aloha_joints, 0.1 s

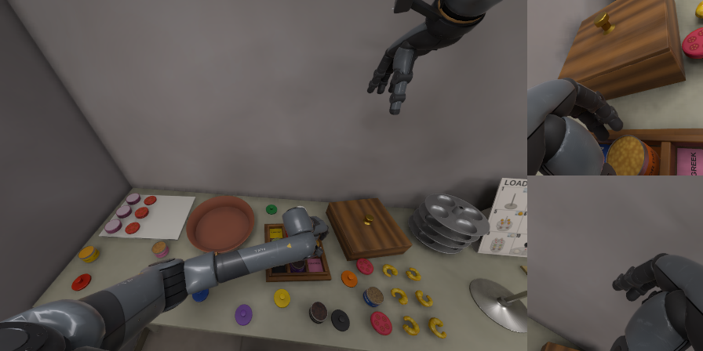R joints 85 70 -40 89 -103 96 -145, 577 -187 578, 0 0 -100, 100 0 0, 96, tips 17 -13 122, 29 106 123, 6 107 125, -18 107 121. L joints 33 13 -61 88 19 -57 27, 514 -122 73, 0 1 -100, -71 70 1, 54, tips 16 -11 124, 27 -82 125, 6 -82 124, -13 -40 66. Torso joints 813. Base. Camera 133 11 725, 73 10 -67, 14 -99 0
[0.572, 0.227, -1.070, 1.529, 0.324, -0.995, 0.471, 0.57, 0.016, -0.011, 0.124, 0.027, -0.082, 0.125, 0.006, -0.082, 0.124, -0.013, -0.040, 0.066, 1.477, 1.222, -0.697, 1.555, -1.793, 1.672, -2.532, 1.00, 0.017, -0.013, 0.122, 0.029, 0.106, 0.123, 0.006, 0.107, 0.125, -0.018, 0.107, 0.121, 0.813, 0.000, 0.000, 0.000]

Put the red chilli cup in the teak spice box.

[0.565, 0.255, -1.042, 1.631, 0.319, -1.080, 0.495, 0.63, 0.017, -0.008, 0.124, 0.027, -0.085, 0.125, 0.006, -0.086, 0.124, -0.013, -0.040, 0.066, 1.478, 1.221, -0.697, 1.556, -1.793, 1.673, -2.531, 1.00, 0.017, -0.013, 0.122, 0.029, 0.106, 0.124, 0.006, 0.107, 0.125, -0.018, 0.107, 0.121, 0.813, 0.000, 0.000, 0.000]
